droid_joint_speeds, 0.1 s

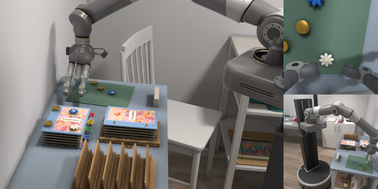R joints -7 71 19 55 -37 68 -113, 742 209 47, -4 3 -100, -48 88 5, 41, tips 0 -34 158, 30 125 157, 0 31 160, -30 124 157. Torso joints 830. Base. Camera -428 1441 866, 51 -73 -45, -79 -60 7

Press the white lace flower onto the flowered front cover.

[0.02, 0.05, 0.04, -0.07, -0.06, 0.01, -0.30, 0.73, 0.000, 0.000, 0.000, 0.000, 0.000, 0.000, 0.000, 0.000, 0.000, 0.000, 0.000, 0.000, 0.000, 0.000, 0.000, 0.00]
